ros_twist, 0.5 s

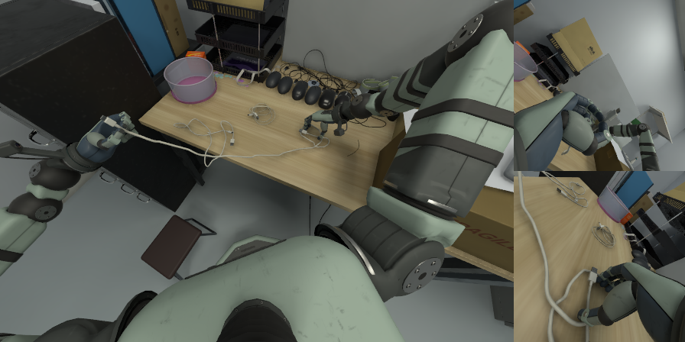R 469 -380 763, -2 9 -100, 91 41 1, 53, tips 13 7 104, 17 71 106, 4 73 105, -10 72 102. L 409 136 1036, -49 -79 36, -85 53 -1, 0, tips 14 -31 91, 17 -43 92, 5 -37 53, -8 -37 47. Camera 114 -22 1283, 45 -16 -88, -33 -94 0

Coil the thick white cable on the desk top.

right_twist: {linear: {x: -0.005, y: -0.007, z: 0.001}, angular: {x: 0.00, y: -0.01, z: 1.63}}
right_gripper: {position: 0.053}
right_thumb: {thumb_x: 0.000, thumb_y: 0.000, thumb_z: 0.000}
right_index: {index_x: 0.000, index_y: 0.000, index_z: 0.000}
right_middle: {middle_x: -0.002, middle_y: 0.000, middle_z: 0.000}
right_ring: {ring_x: 0.000, ring_y: 0.000, ring_z: 0.000}
left_twist: {linear: {x: 0.003, y: -0.028, z: -0.056}, angular: {x: 0.03, y: -0.02, z: -0.04}}
left_gripper: {position: 0.000}
left_thumb: {thumb_x: 0.000, thumb_y: 0.000, thumb_z: 0.000}
left_index: {index_x: 0.000, index_y: 0.000, index_z: 0.000}
left_middle: {middle_x: 0.000, middle_y: 0.000, middle_z: 0.000}
left_ring: {ring_x: 0.000, ring_y: 0.000, ring_z: 0.000}
